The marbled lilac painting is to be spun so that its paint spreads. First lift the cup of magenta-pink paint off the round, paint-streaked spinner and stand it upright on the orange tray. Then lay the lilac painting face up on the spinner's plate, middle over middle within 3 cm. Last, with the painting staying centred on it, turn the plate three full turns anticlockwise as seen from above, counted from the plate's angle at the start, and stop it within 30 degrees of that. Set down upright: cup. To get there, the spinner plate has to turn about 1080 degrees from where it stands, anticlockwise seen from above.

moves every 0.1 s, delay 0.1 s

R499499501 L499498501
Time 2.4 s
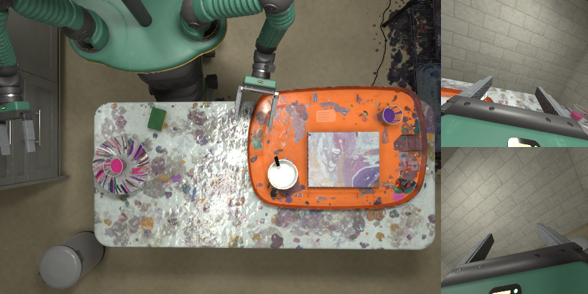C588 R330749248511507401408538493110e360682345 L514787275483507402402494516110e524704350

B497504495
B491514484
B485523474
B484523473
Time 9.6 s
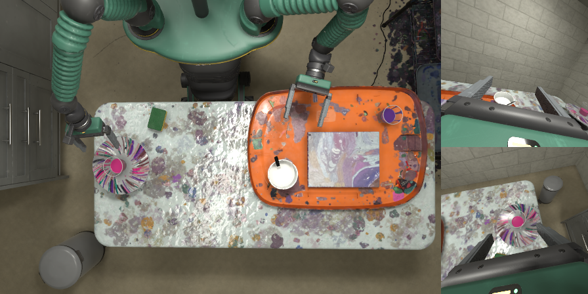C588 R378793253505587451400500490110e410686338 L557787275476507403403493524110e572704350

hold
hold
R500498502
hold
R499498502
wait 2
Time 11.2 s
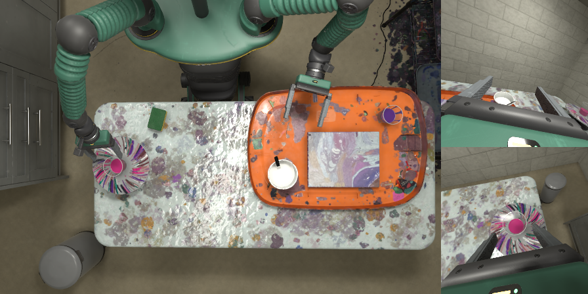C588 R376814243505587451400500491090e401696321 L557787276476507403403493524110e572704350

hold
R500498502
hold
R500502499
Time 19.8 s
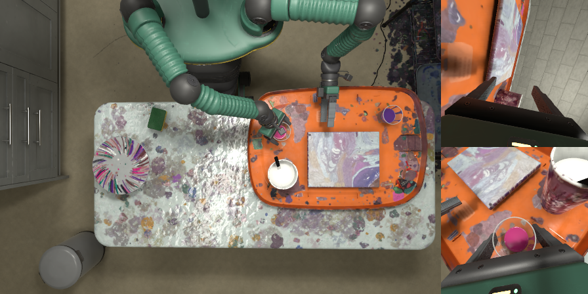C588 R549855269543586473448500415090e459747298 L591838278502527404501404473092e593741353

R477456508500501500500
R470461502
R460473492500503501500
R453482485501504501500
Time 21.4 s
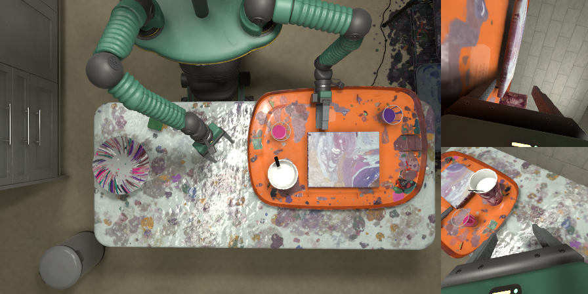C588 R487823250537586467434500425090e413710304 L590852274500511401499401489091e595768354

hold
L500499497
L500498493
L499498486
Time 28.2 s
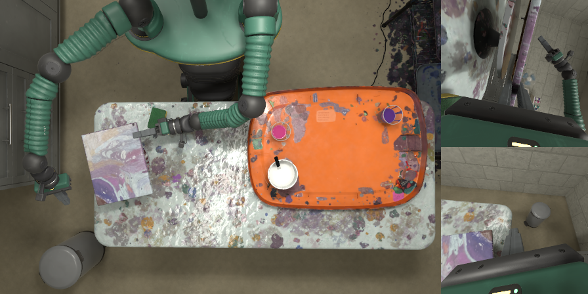C588 R336815200499580440405480476000e360748316 L394837265402501478499400498015e514779291

L501497501498500501500
hold
R503497502 L501497501498500502500
R504497502
hold
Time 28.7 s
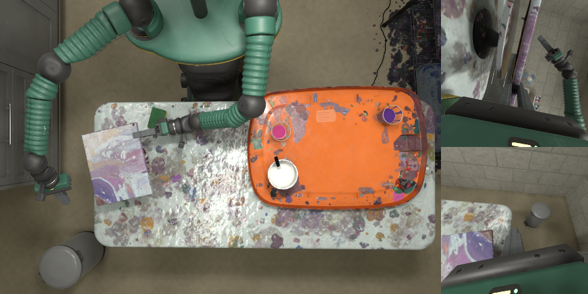C588 R336814200499580440405480476000e360748316 L394837265402501479500400500015e513779291

hold
L503508499
L503518498499499501500
L503517499
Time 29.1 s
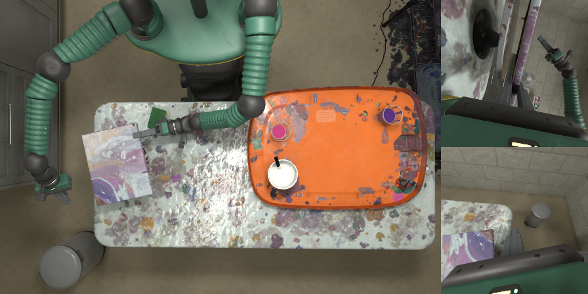C588 R336814200499580440405480476000e360748316 L394839265402500479500400500015e513780291

L502510500
L501503501
R501497502
L501498501
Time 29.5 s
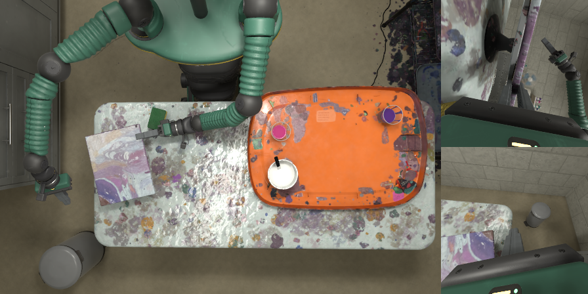C588 R336814200499580440405480476000e360748316 L395845264403500478500400500015e511785293

hold
L501498501500500500524
hold
hold
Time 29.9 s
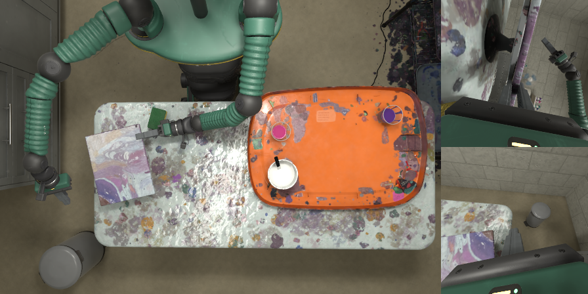C588 R336814200499580440405480476000e360748316 L395845264402500478500400500019e511785293

hold
L503499501
L515498504
L529497507
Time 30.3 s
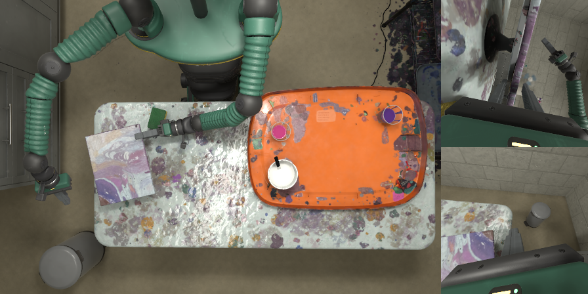C588 R336814200499580440405480476000e360748316 L395845264403500478500400500039e511785293

L537495505500500498500
L541492500500499496500
L543488494500498493500
L545485489500497491500e531460495
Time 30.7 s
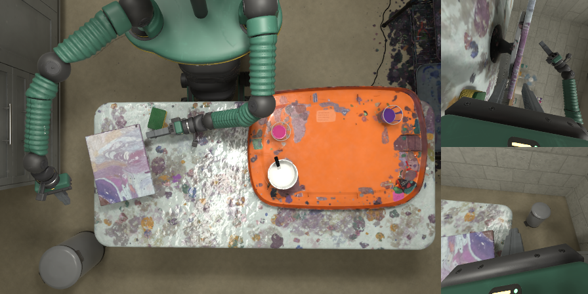C588 R336814200499580440405480476000e360748316 L409843266403503477497400500039e524780291

L546483487500497489500e530455498
L546483486500498488500e527452501
L545480486499500488500
R502501501 L543479486499502487500
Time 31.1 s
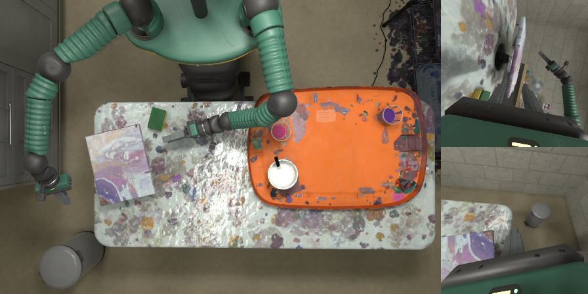C588 R336814200499580440405480476000e360748316 L429837260406518472481402499039e538761291

R506516502 L542476486500504487500
R510533502500500501500 L541475487500505486500
R511541502 L540474486500507485500
R512542502e503517494 L539473486500509485500
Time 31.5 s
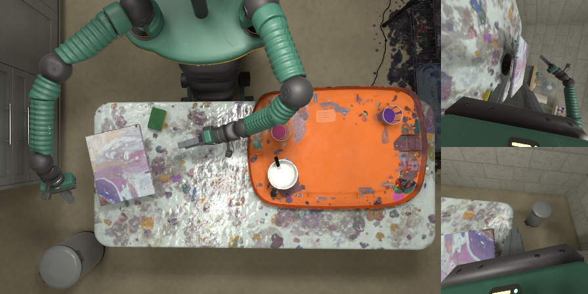C588 R338822200498580440405480476000e359751316 L447828254410536476462407501039e543737296

R512541502 L539473486500509485500
R512537502 L539473487500509485500
R511531503 L539472487500509484500
R509523503 L537473488501509485500
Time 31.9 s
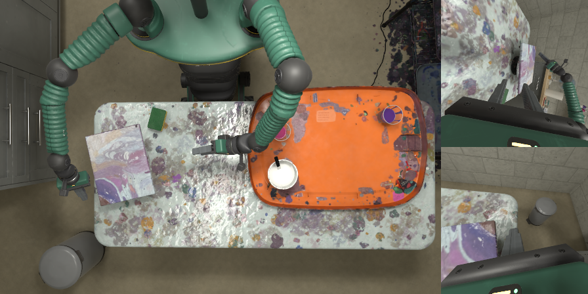C588 R343841201498580440405480476000e361758314 L464817249418556487443418507039e536717303

R505512502 L524482492501506491500
R502502502 L509493497500502497500
hold
hold
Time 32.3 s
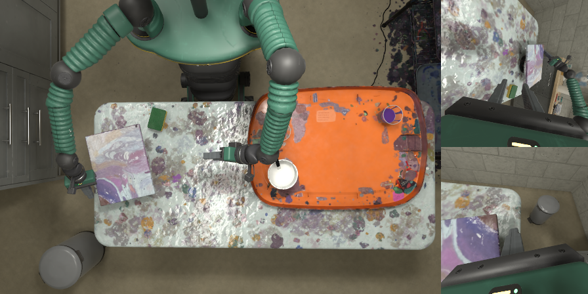C588 R345848201498580440405479476000e361762313 L474810245426567494433427511039e531711306

hold
hold
hold
R500498500
L502498502
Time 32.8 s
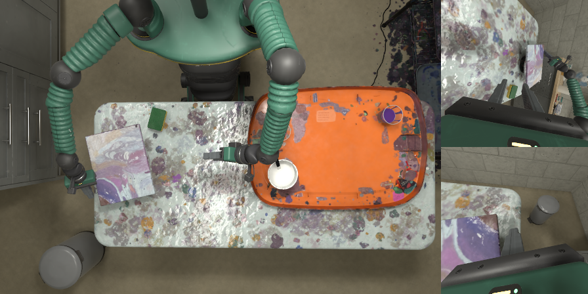C588 R345848201498580440405479476000e361762313 L474810245426567494433427512039e531711306

hold
hold
hold
R509497499
R515497497499501501500
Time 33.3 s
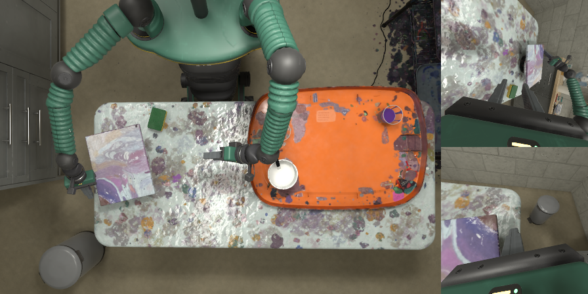C588 R345848201498580440405479476000e361762313 L474810245426567494433427512039e531710306

R516497496 L501499501
R514498495
R512498494
R512498493499501500500
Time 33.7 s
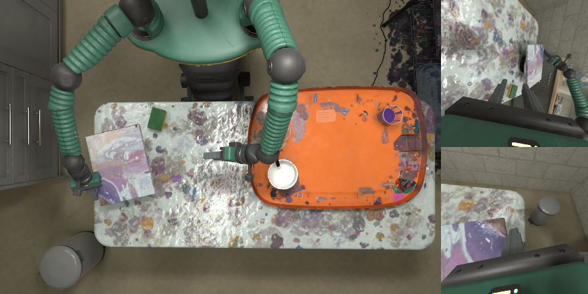C588 R350848199497579439405478477000e363759311 L474810245426567494433427512039e531710306

R514497491
R517498490499501500500
R522498488
R527498487
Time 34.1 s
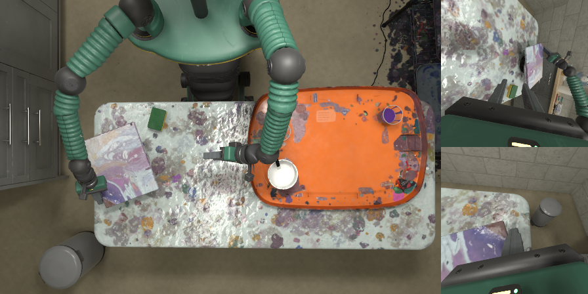C588 R356848195496579438405478478000e367759307 L474810245426567494433427512039e531710306

R533498487
R539498489
R546498493501498500500
R552498499502497500500
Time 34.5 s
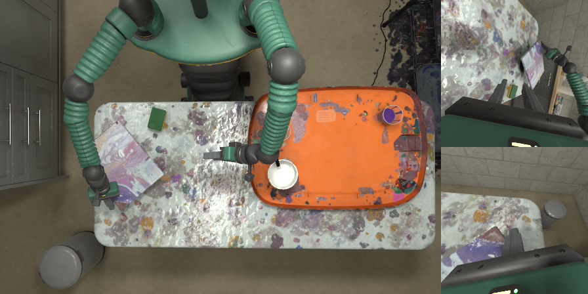C588 R370847189496579438405478479000e375757301 L474810245426567494433427512039e531710306

R557498508503496500500e525477487
R561498517503494500500
R559498528504492500500
R555498538505491500500
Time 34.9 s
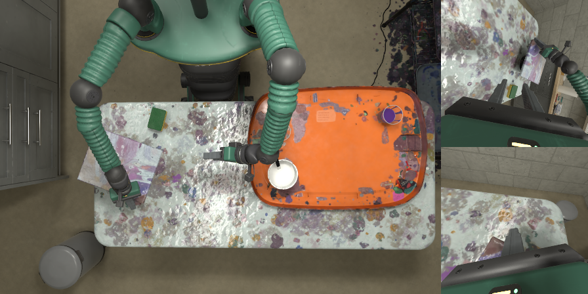C588 R394848191500581441406479472000e385747295 L474810245426567494433427512039e531710306

R548498546505491501500
R540500554506490501500e519465505
R532500561506490501500
R523501565506490500500
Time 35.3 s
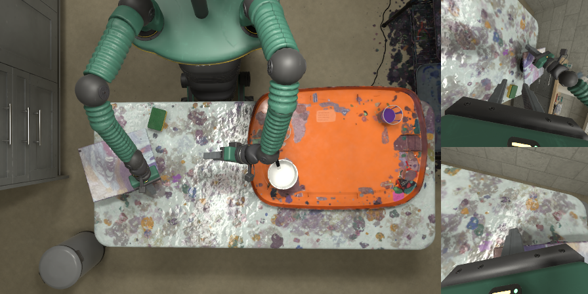C588 R414847209507585447412481457000e396730296 L475810245426567494433427512039e531710306

R512501566506489500500
R503500565506489501500
R494500564506490501500
R485500562506491501500
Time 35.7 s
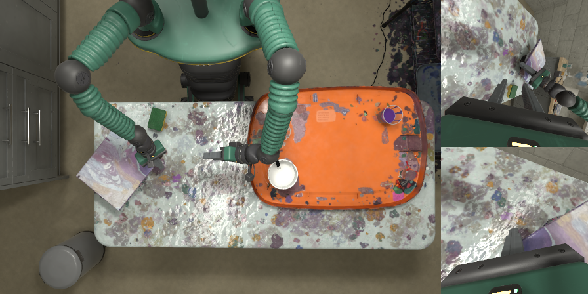C588 R420847237513589456420483443000e384723304 L474810245426567494433427512039e531710306

R475499558505492501500
R466499553504493501500
R457500546503494501500
R451499539502496501500
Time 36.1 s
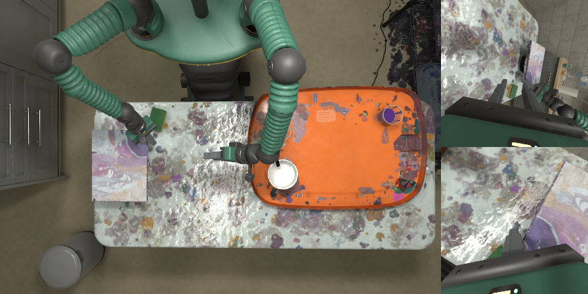C588 R410848261516592464427486433000e373718317 L475810245426567494433427512039e531710306

R445499530
R442499521
R440499512500501500500
R441498504499503499500
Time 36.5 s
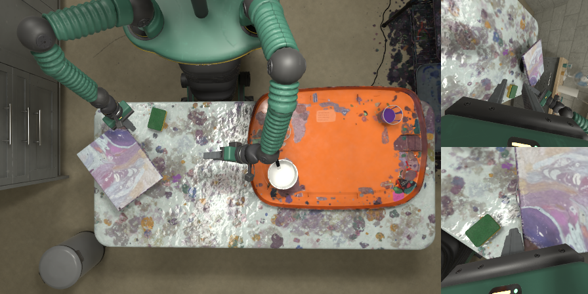C588 R387848274516592466430486430000e365714331 L474810245426567494433427512039e531710306

R442498496498505499500
R443499487497506499500
R445499477496507499500
R449498468496509499500
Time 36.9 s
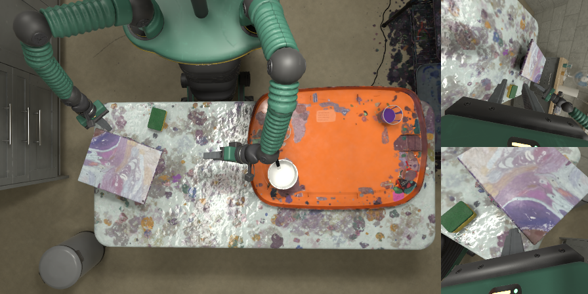C588 R361848273516591462425486435000e362716334 L474810245426567494433427512039e531710306

R456498458495510500500
R462498450494511500500
R470497445494511500500
R478497442494511500500
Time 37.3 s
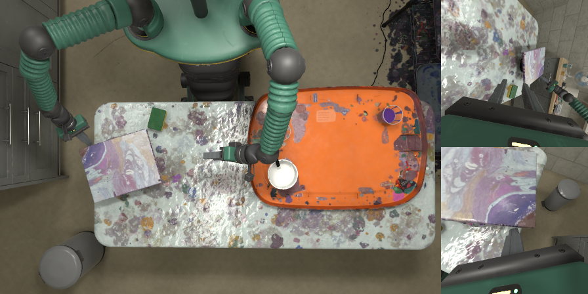C588 R341848255512588454417484447000e360726326 L474810245426567494433427512039e531710306

R488498439494511500500
R497498437493511500500
R509497437493511501500
R519497438494510501500
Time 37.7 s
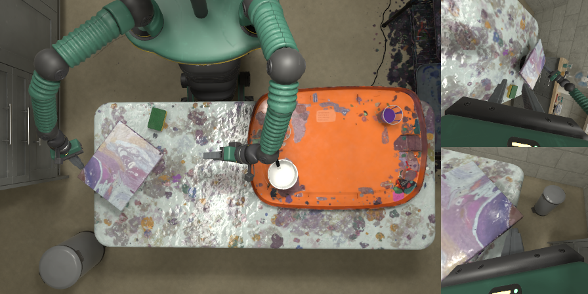C588 R334848229506584446410482461000e365738313 L474810245426567494433427512039e531710306

R530498443495509501500
R539498448495508500500
R544498454496506500500
R548498461497504501500
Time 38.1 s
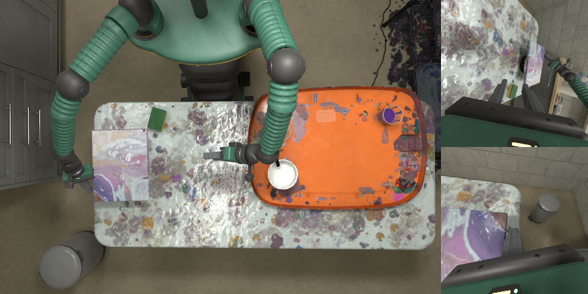C588 R345848204499580440406480474000e377746300 L474810245426567494433427512039e531710306

R552498469
R555498476
R559498486500499500500
R562498495501498500500
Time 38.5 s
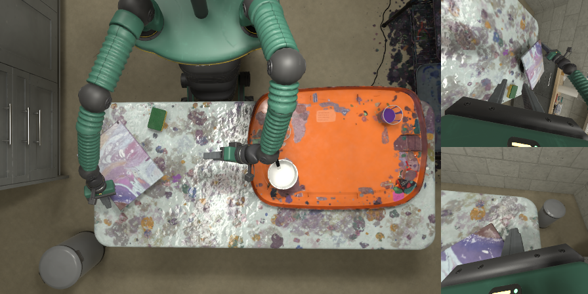C588 R367848190497579439405479478000e393748292 L474810245426567494433427512039e531710306

R562497506502496500500
R562498517503494500500
R558499528504492500500
R554499537505491500500
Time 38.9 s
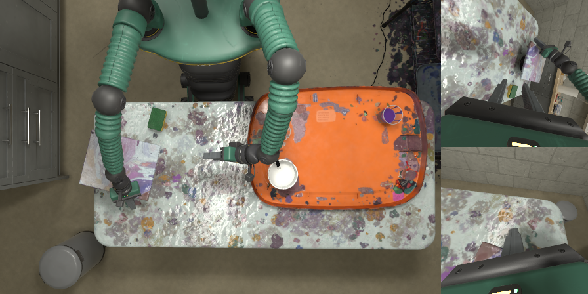C588 R394847191500580441406479472000e405740290 L474810245426567494433427512039e531710306

R546499546506491500500
R539499551506490500500
R529499555506490500500
R521500557506490501500
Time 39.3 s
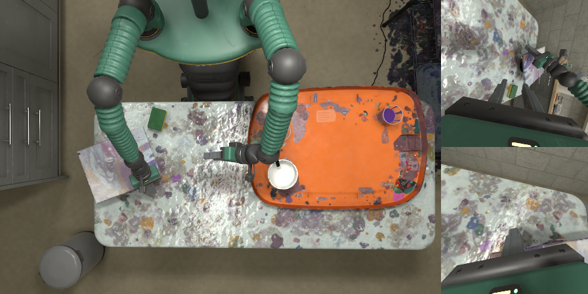C588 R414847209507585447411481458000e405728294 L475810245426567494433427512039e531710306

R515500557506490501500
R510500556506491501500
R505500557507491501500
R501500558508492501500
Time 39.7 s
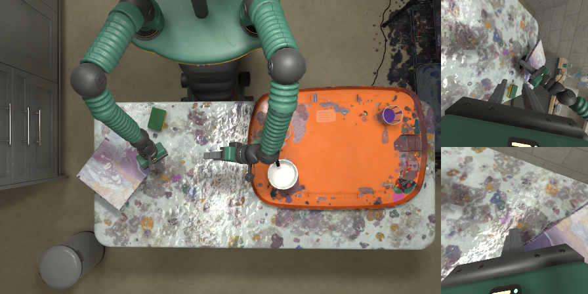C588 R422847233512589455419483445000e398719301 L475810245426567494433427512039e531710306

R496500559509493502500
R492500559510494503500
R486500558510495504500
R479500557510496504500
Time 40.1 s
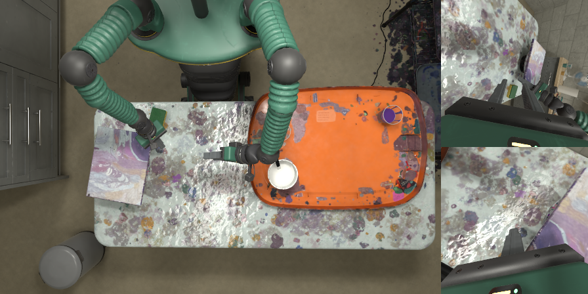C588 R421848258513594467426487434000e395712307 L474810245426567494433427512039e531710306

R471500554510496504500
R467499547509497503500
R478499529506499502500
hold
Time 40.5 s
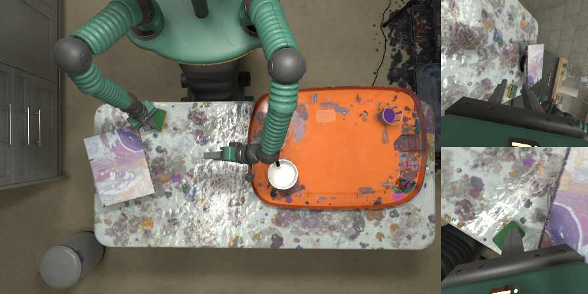C588 R410848280509598480430492429000e394706313 L475810245426567494433427512039e531710306

R499500502
hold
hold
hold
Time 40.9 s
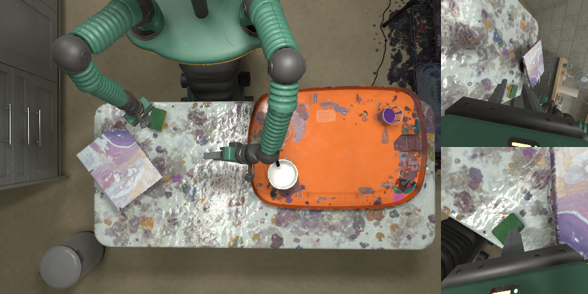C588 R408848283508598482431493428000e394705314 L474810245426567494433427512039e531710306

R499499501
R498500501
R499500501
hold
